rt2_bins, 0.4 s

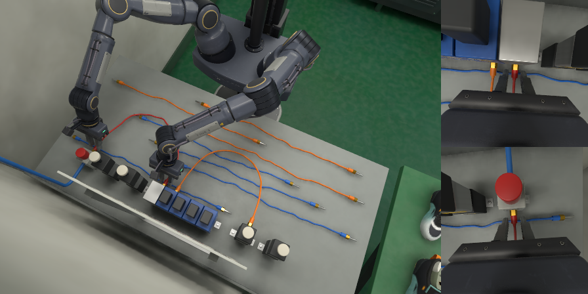R 675 -365 64, 40 0 -92, 0 -100 -1, 26. L 680 -53 61, 39 0 -92, 0 -100 -1, 26. Base. Camera 813 226 1060, -32 -15 -94, -43 90 0

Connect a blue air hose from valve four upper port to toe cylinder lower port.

0 90 122 182 128 128 101 177 109 133 165 127 127 128 223 128 128 128
